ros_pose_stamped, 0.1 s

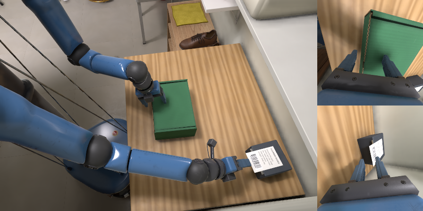R 747 -272 90, 85 16 -50, 49 9 87, 32. L 429 17 94, 22 0 -98, 97 2 22, 74. Base. Camera 460 -423 868, -2 48 -88, 100 -4 -4
right_pose: {position: {x: 0.7472, y: -0.2717, z: 0.0896}, orientation: {x: 0.554, y: 0.665, z: 0.385, w: 0.319}}
right_gripper: {position: 0.0320}
left_pose: {position: {x: 0.4295, y: 0.0174, z: 0.0944}, orientation: {x: 0.694, y: 0.711, z: 0.079, w: 0.078}}
left_gripper: {position: 0.0744}
base: {forward: 0.0000, left: 0.0000, turn_left: 0.000}

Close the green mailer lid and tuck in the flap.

right_pose: {position: {x: 0.7473, y: -0.2710, z: 0.0889}, orientation: {x: 0.554, y: 0.666, z: 0.384, w: 0.319}}
left_pose: {position: {x: 0.4291, y: 0.0177, z: 0.0923}, orientation: {x: 0.694, y: 0.712, z: 0.076, w: 0.075}}
left_gripper: {position: 0.0739}
base: {forward: 0.0002, left: 0.0000, turn_left: 0.000}
